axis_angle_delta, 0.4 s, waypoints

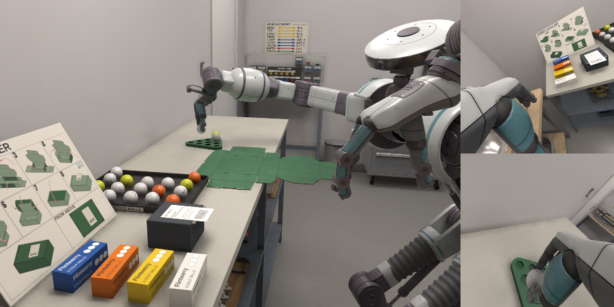R 673 -740 102, 1 0 -100, 11 -99 0, 21, tips 22 29 153, 22 86 154, 9 55 79. L 518 521 278, 0 0 -100, -100 0 0, 119, tips 21 14 152, 30 -130 154, 6 -130 154. Base. Camera 862 1070 494, -17 -95 -28, -98 18 1

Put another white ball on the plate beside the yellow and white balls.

right position: -3.6 -7.7 -1.1; rotation: -0.04 0.02 -1.00 6.5; gripper: 0.6; thumb: 0.1 1.0 -0.2; index: 0.2 -1.0 -0.2; middle: 0.0 0.0 0.0
left position: 0.0 0.0 0.0
base: 0.0 0.0 0.0
